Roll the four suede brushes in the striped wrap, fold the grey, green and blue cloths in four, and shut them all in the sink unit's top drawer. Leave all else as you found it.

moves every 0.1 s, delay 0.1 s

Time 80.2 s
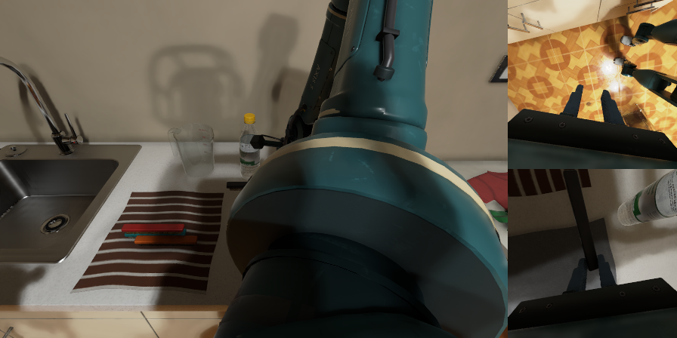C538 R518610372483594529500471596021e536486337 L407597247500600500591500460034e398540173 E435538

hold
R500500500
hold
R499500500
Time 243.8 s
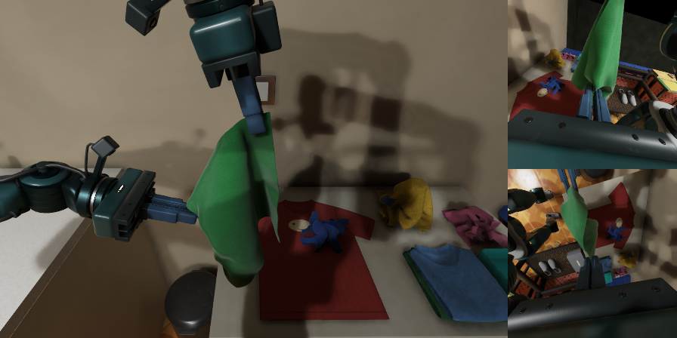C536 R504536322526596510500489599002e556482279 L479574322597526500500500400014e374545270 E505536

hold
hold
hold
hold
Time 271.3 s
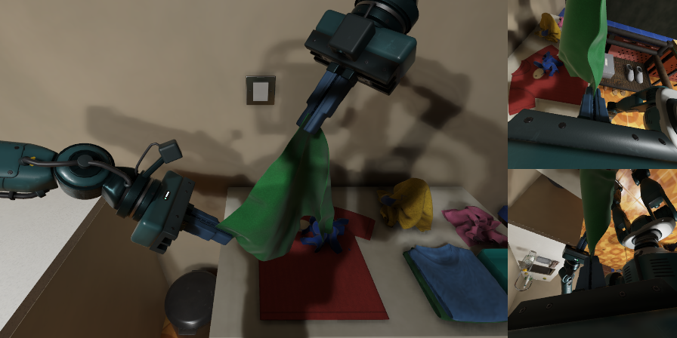C536 R520539324446579473564519426002e603503283 L491579316578562500500500400002e387516283 E505536

R512507499494512505500 L490488503500500514500e507478495
R511508499494512506500 L490487503500500514500e508481496
R510509499494512506500 L491486504500500514500e509483498
R510509499494512505500 L493487504500500514500e510485501
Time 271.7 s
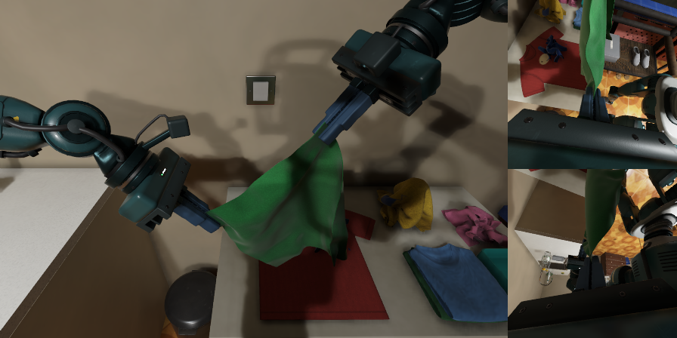C536 R525542323434572477547516413002e612507278 L487573318563577500500500400002e391507282 E505536

R509509499495512505500 L493486503500500514500e511487502
R509510499495512506500 L493485504501500514500e512487503
R508510498494512506500 L494485504500500514500e512489505
R507510498494512505500 L496485503500500513500e513491506
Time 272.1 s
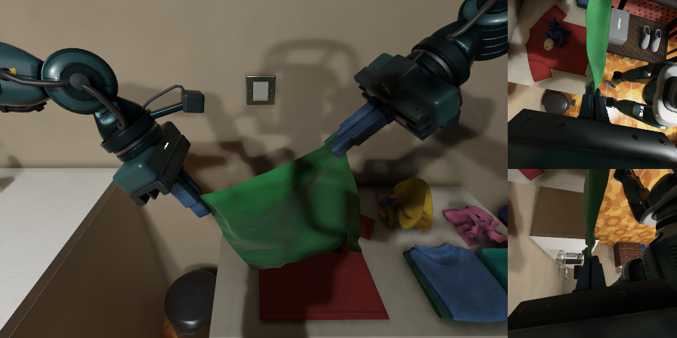C536 R529546323425565485529512405002e619512272 L484567319545589500500500400002e396502283 E505536

R505510499495511505500 L497486503500500512500e514491506
R504510499495511505500 L497485504500500513500e517487505
R504510499495510505500 L497485504500500512500e519484503
R504509499496510505500 L498486503500500511500
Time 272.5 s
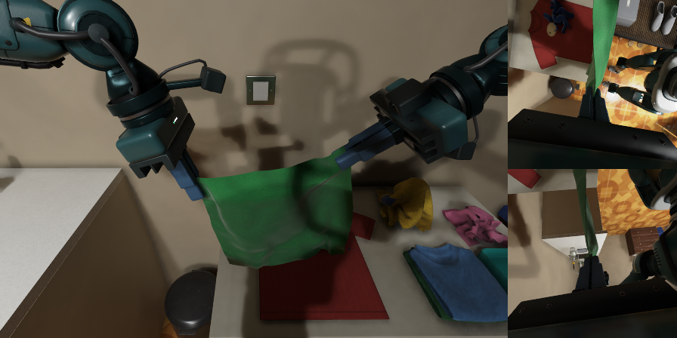C536 R531551322419558493512505401002e625516267 L482560321527596500500500400002e403496285 E505536

R503508499496508504500 L498488502500500510500
R502506499497506503500 L499491502500500508500
R501503500
hold
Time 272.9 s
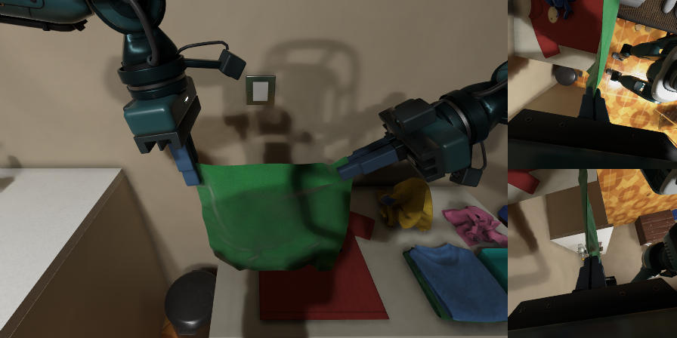C536 R533554322415553500501500400002e627519264 L481555322514599500500500400002e409492286 E505536

L499500500
R500500500
R500500500500501500500
hold
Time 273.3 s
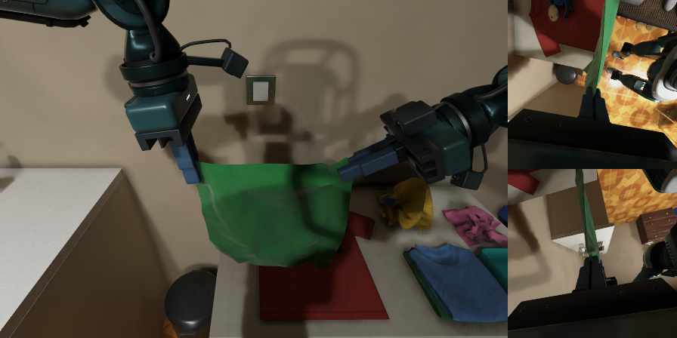C536 R533554322415553500500500400002e627519264 L481555322514599500500500400002e409492286 E505536

hold
hold
hold
hold
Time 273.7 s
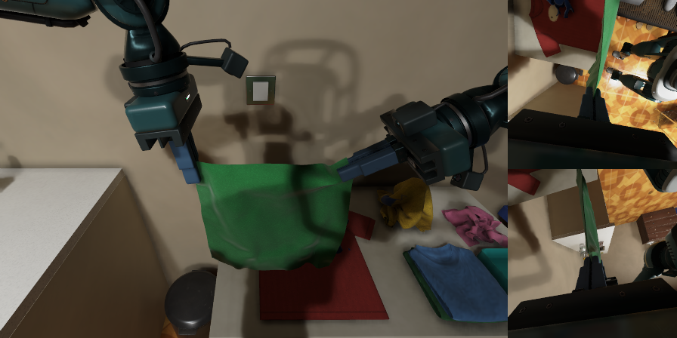C536 R533554322415553500500500400002e627519264 L481555322514599500500500400002e409492286 E505536

hold
hold
hold
hold
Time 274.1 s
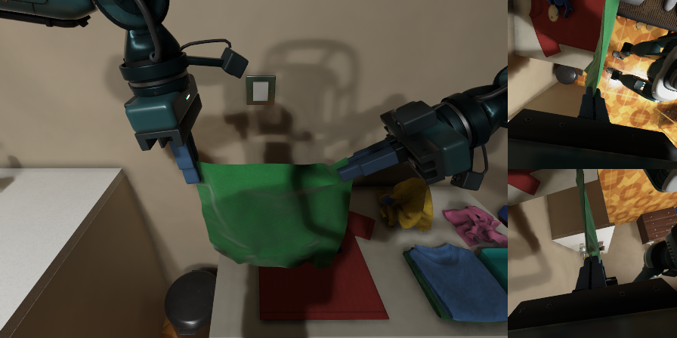C536 R533554322415553500500500400002e627519264 L481555322514599500500500400002e409492286 E505536

hold
hold
hold
hold
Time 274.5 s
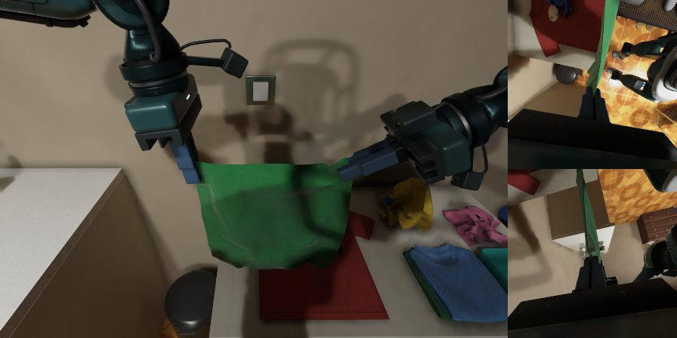C536 R533554322415553500500500400002e627519264 L481555322514599500500500400002e409492286 E505536

hold
hold
hold
hold
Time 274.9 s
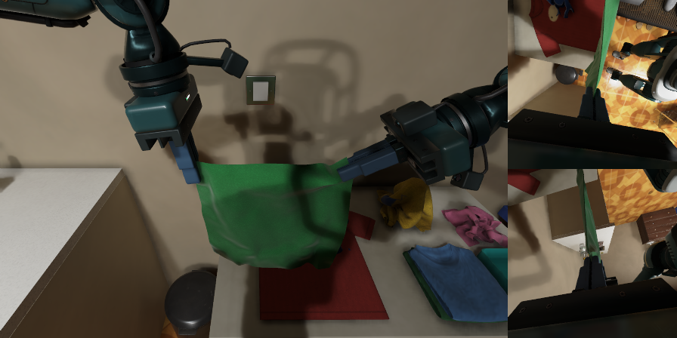C536 R533554322415553500500500400002e627519264 L481555322514599500500500400002e409492286 E505536

hold
hold
hold
hold
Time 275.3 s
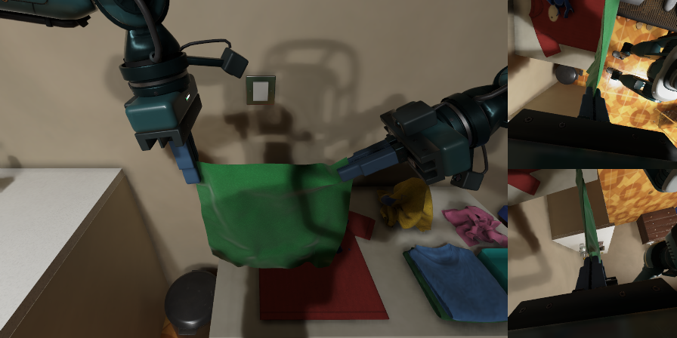C536 R533554322415553500500500400002e627519264 L481555322514599500500500400002e409492286 E505536

B500502500
B499505500
B498507501
B498509501
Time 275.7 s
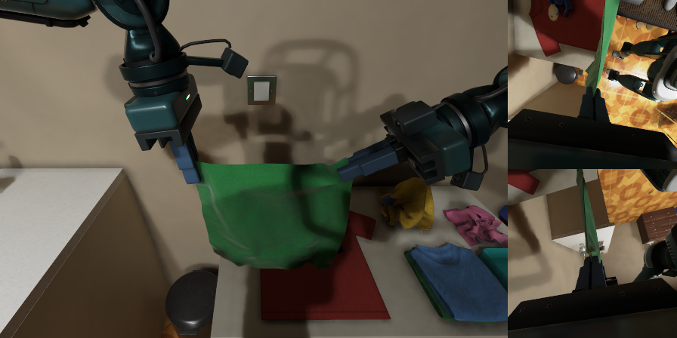C536 R533554322415553500500500400002e627519264 L481555322514599500500500400002e409492285 E505536

B498511501
B497514501
R500500500 B496516501
B496518501
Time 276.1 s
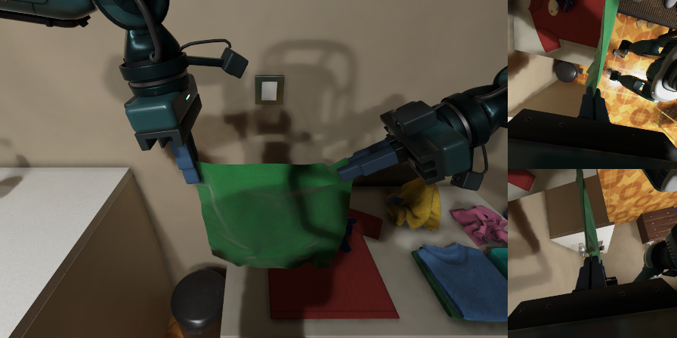C536 R533554322415553500500500400002e627519264 L481555322514599500500500400002e409492285 E505536

B496520501
B495522502
B494524502
B494525502
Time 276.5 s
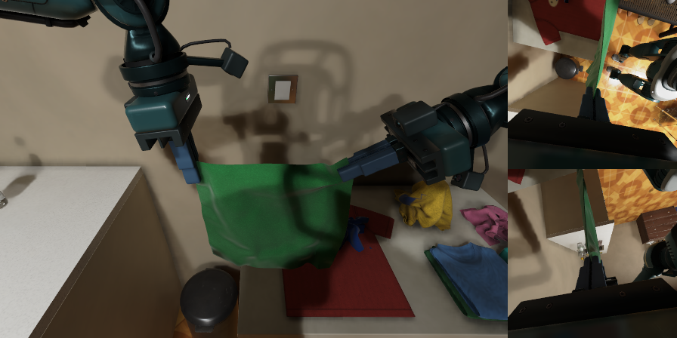C536 R533554322415553500500500400002e627519264 L481555322514599500500500400002e409492285 E505536

B494527502
B494529502
B493531502
B493532503
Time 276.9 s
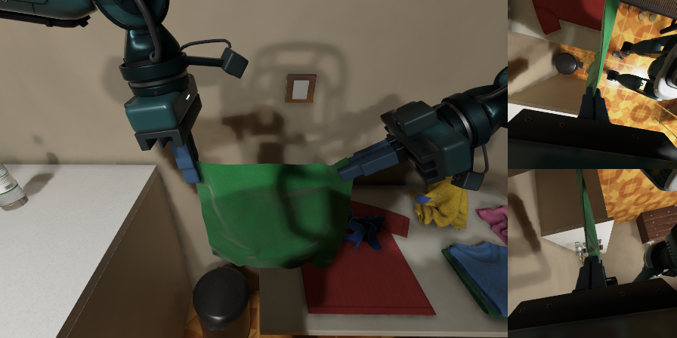C536 R533554322415553500500500400002e627519264 L481555322514599500500500400002e409492285 E505536

B493533503
B492534503
B492535502
B492537502
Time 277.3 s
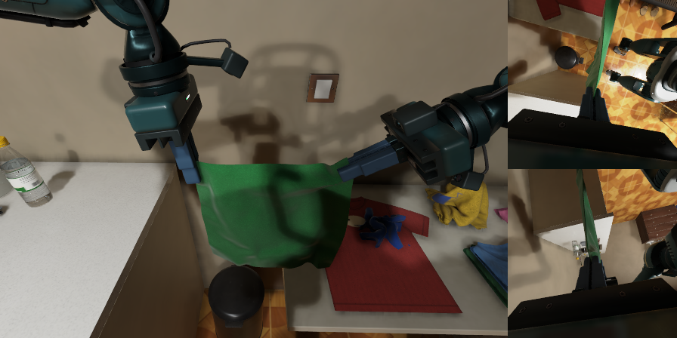C536 R533554322415553500500500400002e627519264 L481555322514599500500500400002e409492285 E505536

B492538503
B491538503
B491538503
B491539503
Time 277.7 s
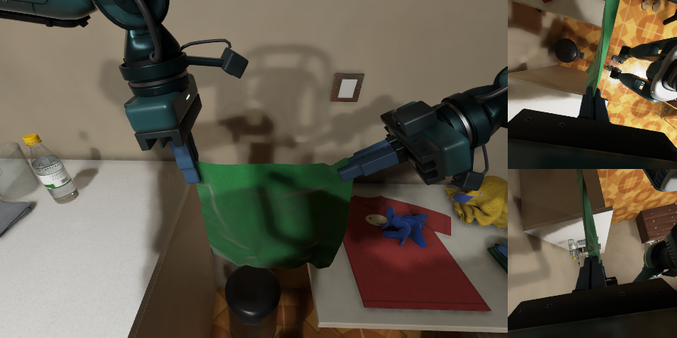C536 R533554322415553500500500400002e627519264 L481555322514599500500500400002e409492285 E505536

B492539503
B492539503
B491539503
B491539503
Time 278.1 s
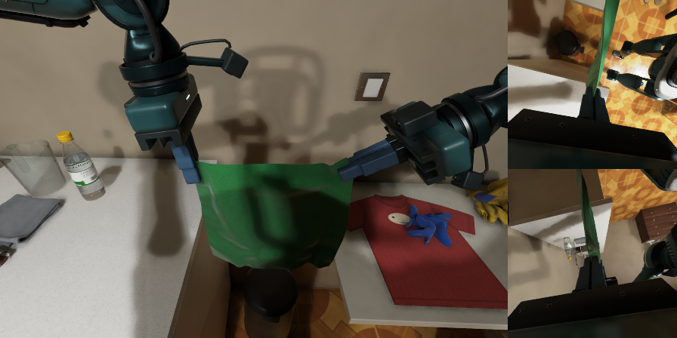C536 R533554322415553500500500400002e630519264 L481555322514599500500500400002e411492286 E505536

B491539503
B491538503
B492538503
B492537503
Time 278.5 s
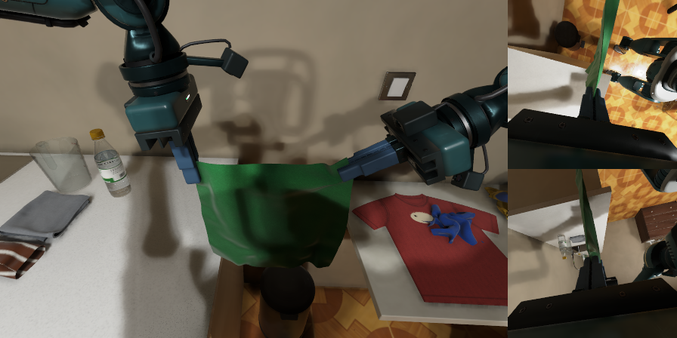C536 R533554322415553500500500400002e630519264 L481555322514599500500500400002e411492286 E505536

B492536503
B492536503
B492535502
B492533502
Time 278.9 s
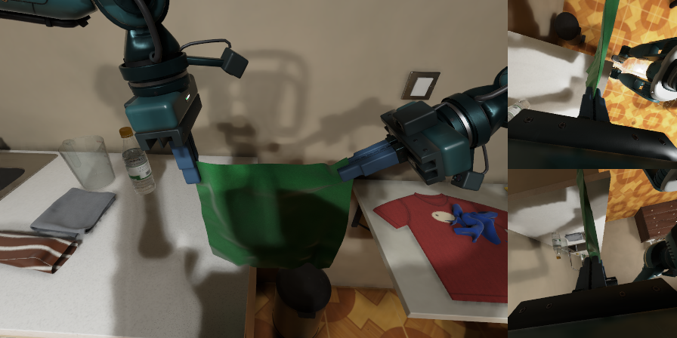C536 R533554322415553500500500400002e630519264 L481555322514599500500500400002e411492286 E505536

B493532502
B494530503
B494529503
B494528502
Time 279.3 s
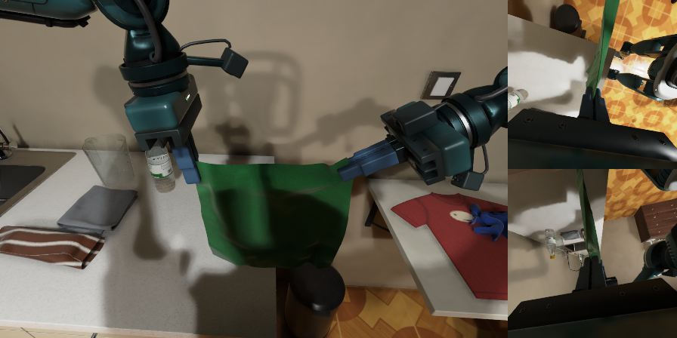C536 R533554322415553500500500400002e627519264 L481555322514599500500500400002e409492285 E505536

B494526501
B494524502
B495522502
B496520502
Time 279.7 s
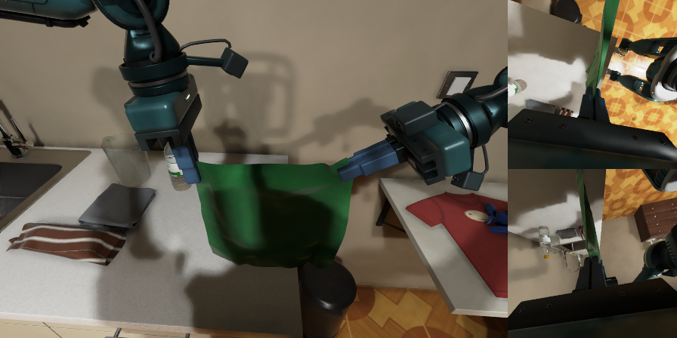C536 R533554322415553500500500400002e629519264 L481555322514599500500500400002e410492286 E505536

B496518501
B496516501
B497514501
B497512501
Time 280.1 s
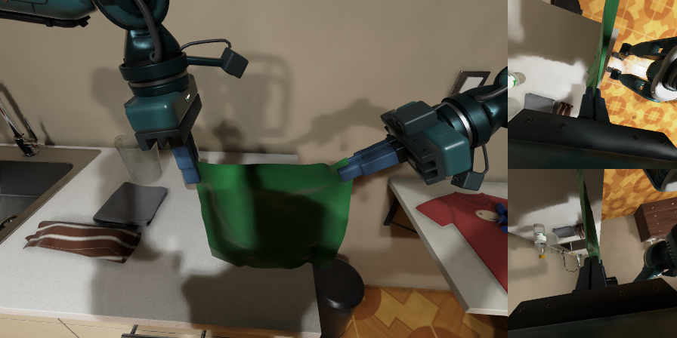C536 R533554322415553500500500400002e628519264 L481555322514599500500500400002e410492286 E505536

B498510501
B498507501
B499505500
hold
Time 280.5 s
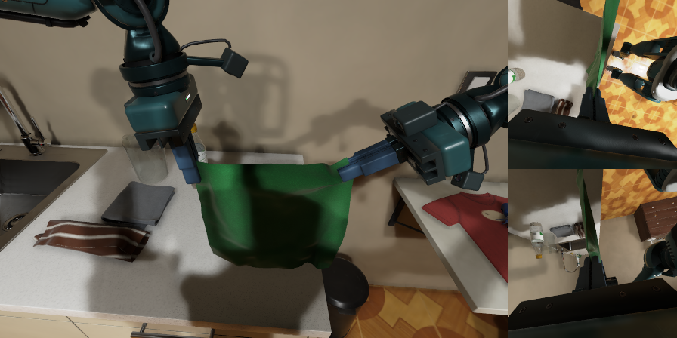C536 R533554322415553500500500400002e628519264 L481555322514599500500500400002e409492286 E505536

hold
hold
hold
hold
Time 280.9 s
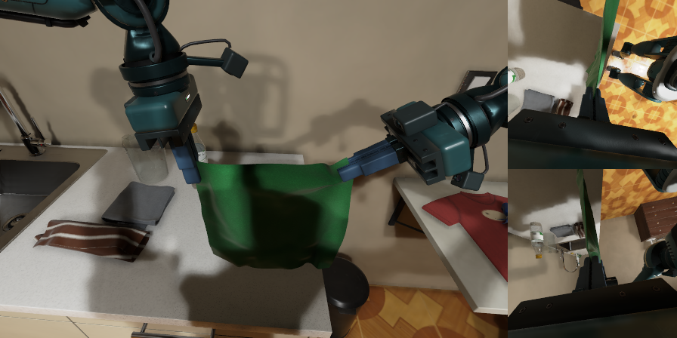C536 R533554322415553500500500400002e627519264 L481555322514599500500500400002e409492286 E505536

hold
E497507
E490525
E482544
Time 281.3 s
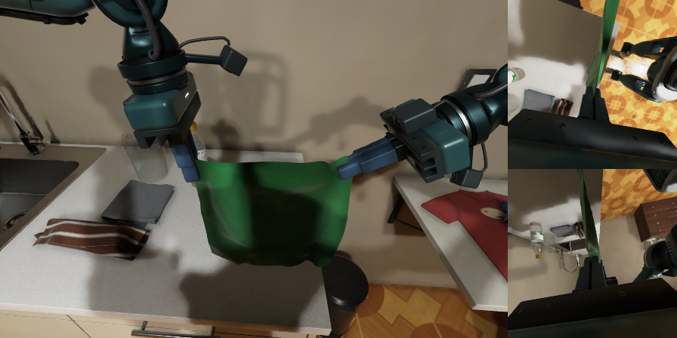C538 R531553322415553499501500400002e627519266 L480555322514599500502500400002e408491284 E504538

E480549
E486535
hold
hold
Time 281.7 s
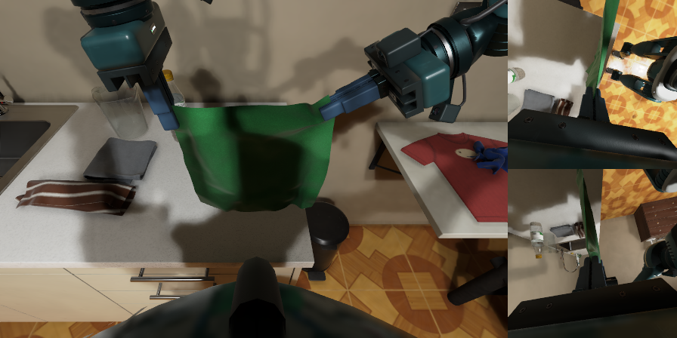C547 R525551326415553494508500400002e624516275 L474552322514599501508500400002e405488279 E500548

hold
hold
hold
hold
R498506498500501499500 L498506500500501500500
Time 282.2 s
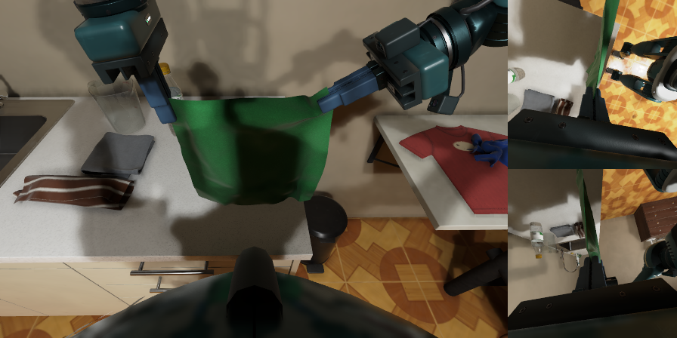C548 R525550326415553493508500400002e624515276 L474552322514599501509500400002e405488279 E500548

R497513496500503498500 L496513500500503500500
R495518494500504498500 L495518500500504500500
R495521493500504497500 L494521500500504500500
R496523494500503497500 L494522500500504500500
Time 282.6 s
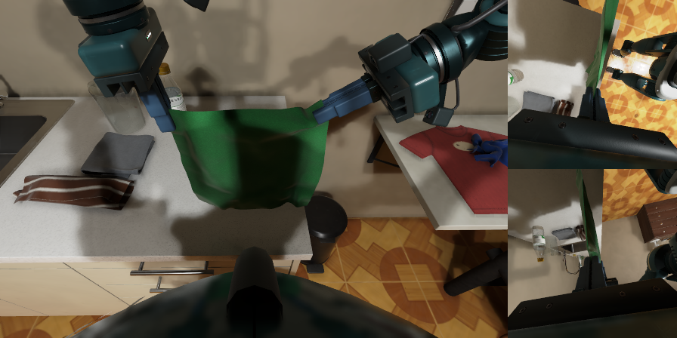C548 R523557324417555497504500400002e625516275 L472558322514599500504500400002e403492281 E500548

R496524495500503498500 L495523500500503500500
R497523498 L497523502e500506506
R499522503500501499500 L499521506e503504507
R501522510 L500521511e503509512
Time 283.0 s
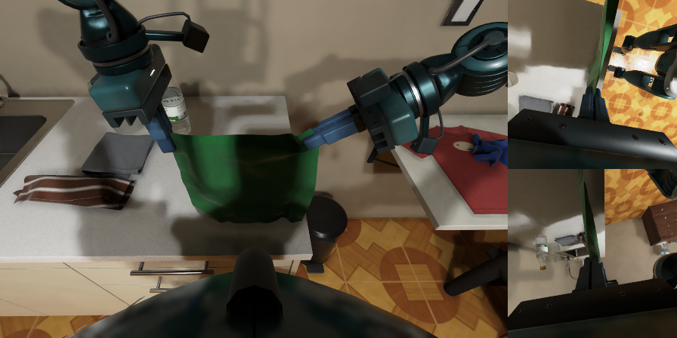C548 R522567322418557500500500400002e624518277 L470568322514599500501500400002e402495284 E500548

R501521517 L500521516e500518516
R500521522 L500521521e502519517
R500521524 L500520524e506514516
R501519524 L501519524e508511515
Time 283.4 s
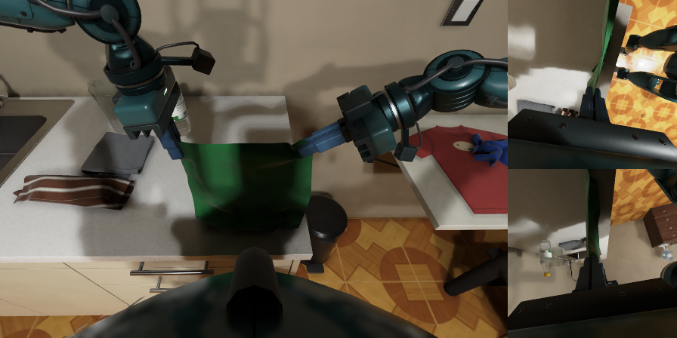C548 R522577331418557499501500400002e621522284 L470579331514599500501500400002e404502291 E500548

R501517523 L501518522501501500500e509510513
R501517523 L500517522
R500517523 L500516523
R500517524 L500516524
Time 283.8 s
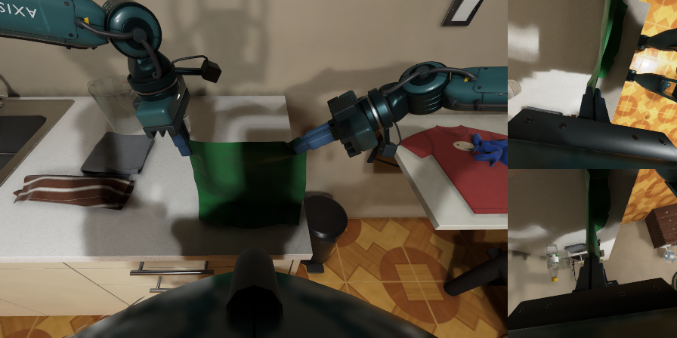C548 R522584340418557500501500400002e616527291 L470585340514599500500500400002e408507297 E500548

R500515524 L501515524
R501514525 L501514524
R501514525 L500514524
R501513525 L500513525
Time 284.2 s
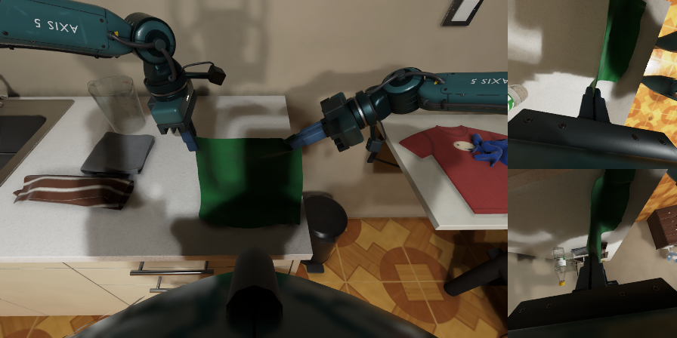C548 R522591351418557500501500400002e611533298 L470592351514599500500500400002e413513303 E500548

R500512524 L501512524
R500510523 L501510524
R500509523501502499500 L500509524502500499500
R500509526504504499500 L500509525504500499500e512507507
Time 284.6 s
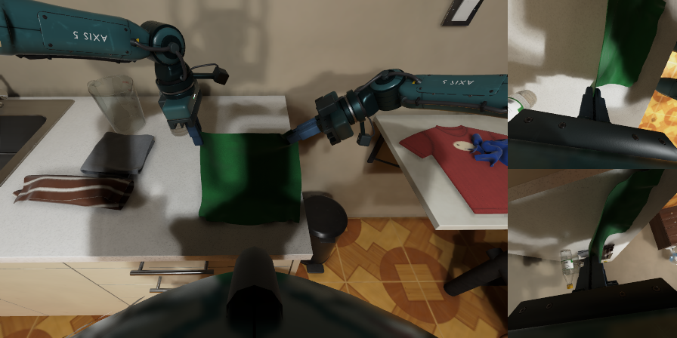C548 R522596363418558501500500400002e604537303 L470598363514599501500501400002e418519308 E500548

R501508526506506499500 L500508526505500500500e513507507
R501507525506507500500 L501507525506500500500
R501506524506507500500 L501507523507500500500
R501506520506506499500 L500505519507500500500
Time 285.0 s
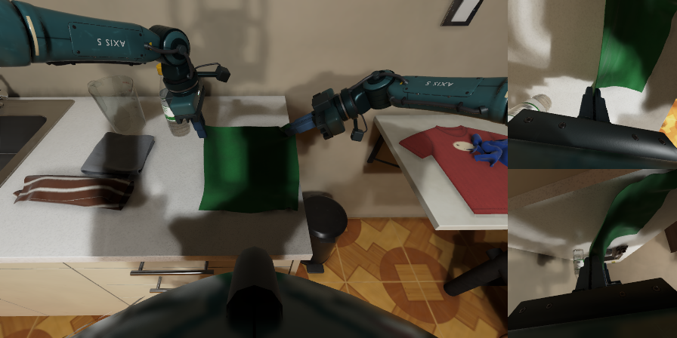C548 R522600373419557511492508401002e600541306 L470601373514599508500508400002e423523311 E500548

R501504515505505499500 L500503515505500500500
R500502508 L500502508
hold
hold
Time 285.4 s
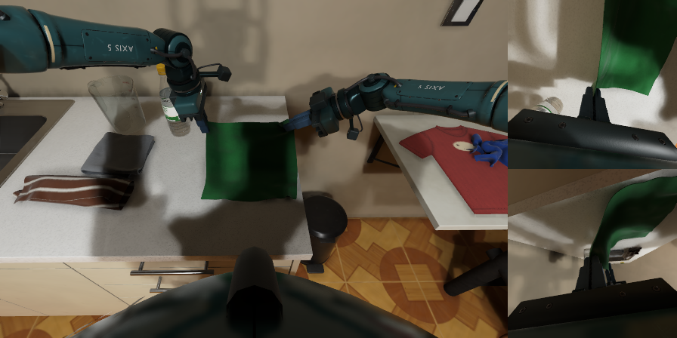C548 R522601379420557519486514402002e599542306 L470602378514598513500513401002e424525311 E500548

hold
hold
hold
R500501506501501500500 L500501507502500500500
R501501513502502500500 L501501513503500500500
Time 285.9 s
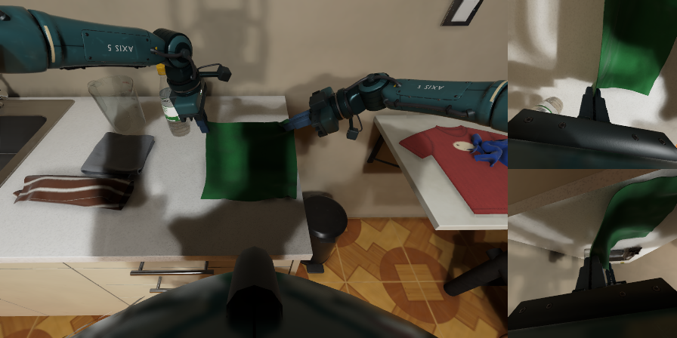C548 R522601380420557520486514402002e599543307 L470602380514598514500515401002e425525312 E500548

R501502517502502500500 L501502517504500500500
R501502517502502500500 L501502517504500500500
R500502511502501499500 L501501512504500500500
R500500503502498499500 L501500503504500500500
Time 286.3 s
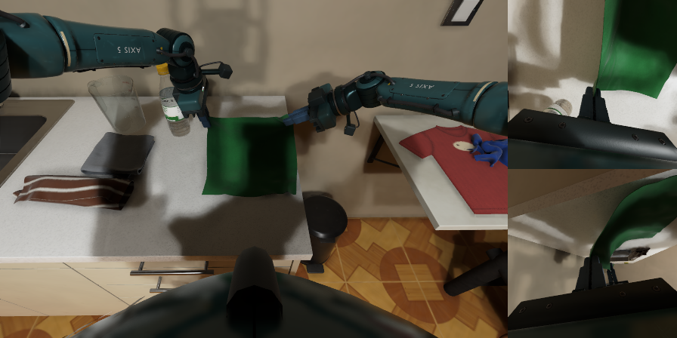C548 R522602386421557523484517403002e595545308 L470603386514597520500520402002e428528313 E500548

R501498492502492499500 L501499492503500500500
R501497484502486498500 L500497486502500500500
R501498482503485498500 L500498483502500500500
R501499484504486498500 L501499484503500500500e485494494
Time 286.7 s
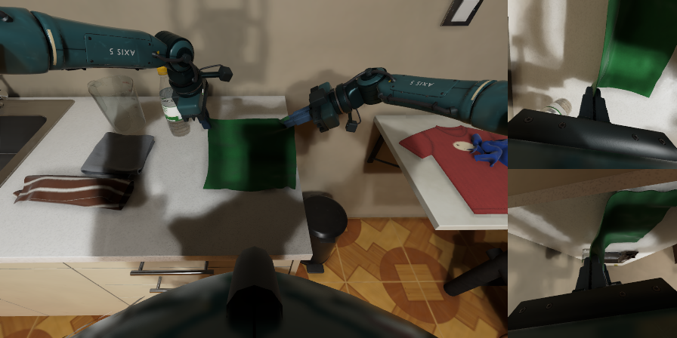C548 R523601381419558512501521402002e595545309 L471602381514596524500524403002e423523311 E500548

R501501485505487497500 L500500487504500500500e484498494
R501502488507489497500 L500501490505500500500e485497493
R500503489510490497500 L500502490507500500500e488495494
R500504489512490498500 L500503490508500500500e488496494
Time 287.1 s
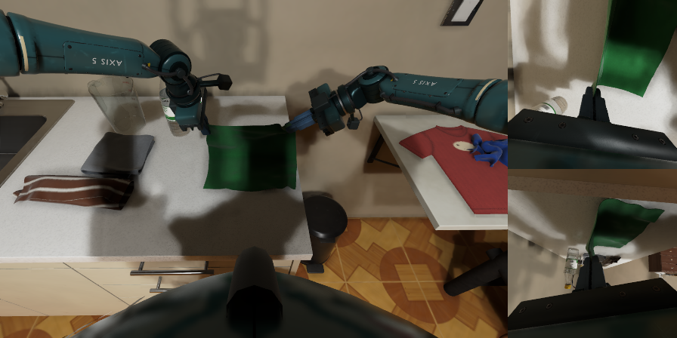C548 R523602374421561504521534408002e596544308 L471603375513593533500534406002e417522308 E500548

R500503490513490498500 L500504491508500500500e489499495
R501504491514491498500 L500504491508500500500e491497495
R500505491514491497500 L500505491509500500500e492499496
R500505490513491497500 L501504491509500499500e491502496
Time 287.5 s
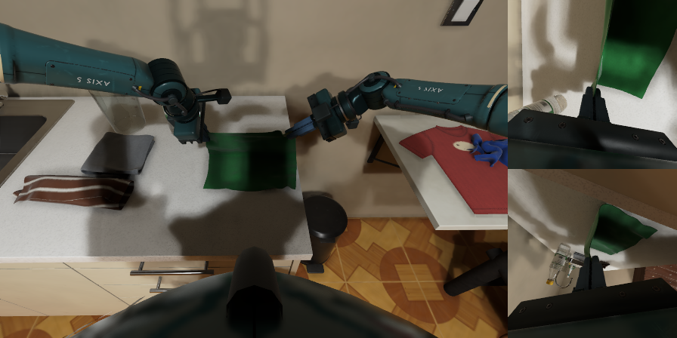C548 R523604371422562505533549419002e600545305 L471604372513589544500544410002e413521306 E500548

R500505490513490497500 L500506491508500499500e491505497
R501506490512490497500 L500505491507500500500e490508497
R501507490511490497500 L501506490507500500500e491512498
R501508489511489497500 L501507490507500500500e491514498
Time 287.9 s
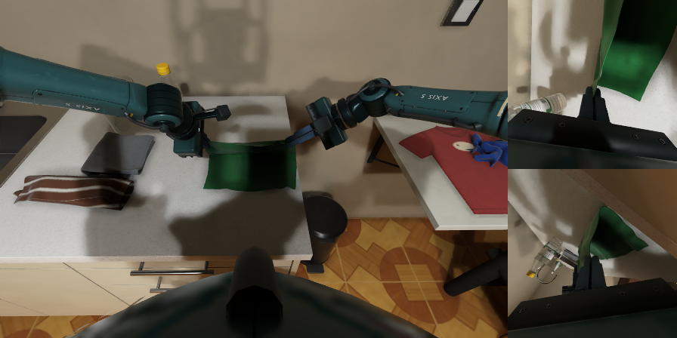C548 R524607366424564505548562438002e604545303 L472608367514583555500555417002e408524304 E500548

R500508489512489497500 L500507491507500500500e492513498
R500509490512489497500 L500508491507500500500e495512499
R500509491511490497500 L500508491507500500500
R500509490510490497500 L500509491506500500500
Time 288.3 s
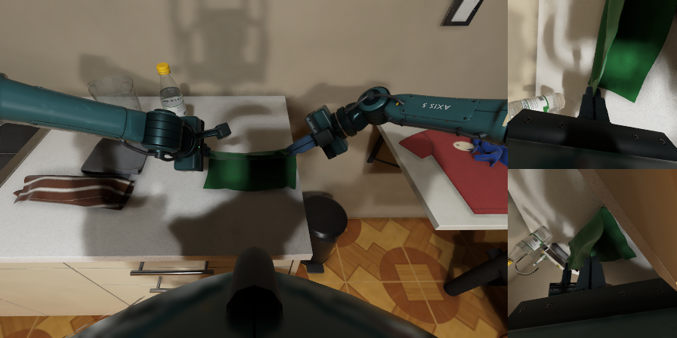C548 R524610362426567505559568457002e606547302 L472610363514577562500563422002e405530304 E500548

R500509490509490497500 L500509491505500500500
R500509490508490497500 L500509490505500500500
R500509490507491497500 L501509490504500500500
R500510490507491498500e502500498 L501509490504500500500
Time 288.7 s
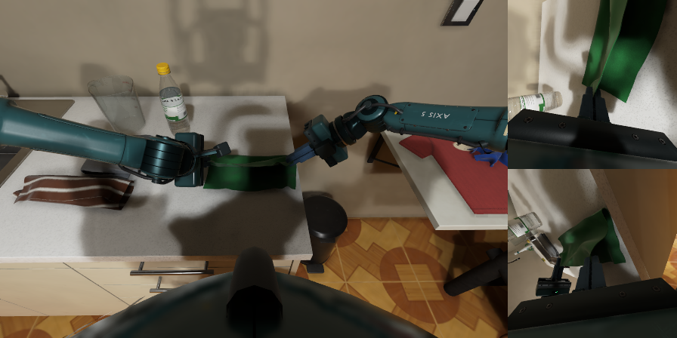C548 R524614357428569502567570475002e607548301 L472615359514573567500568427002e403536303 E500548

R501509491506492498500 L500507492503500500500
R501506493504493498500 L500506493502500500500
R500503496 L500504497
L500502499
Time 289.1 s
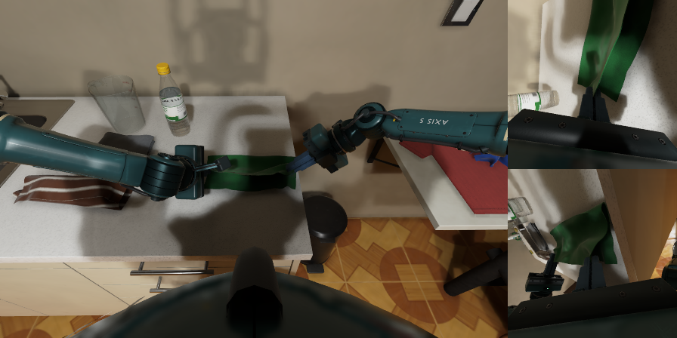C548 R524617354429571500570570486002e607548301 L472617356513570570500571429002e403539303 E500548

R500501500
hold
hold
hold
R500501499501499500500 L500501499
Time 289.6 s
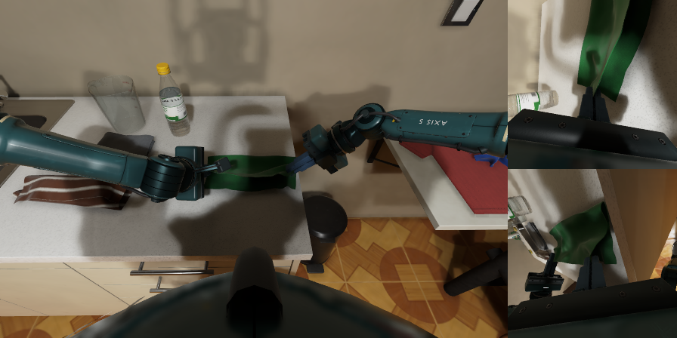C548 R524617354429571500570570486002e607548301 L472617356513570570500571429002e403539303 E500548

R500503498502499500500 L500503498501500500500
R500505496502499500500 L499506496
R501506495502498501500 L499506495
R501507495502498501500 L500506495501500500500
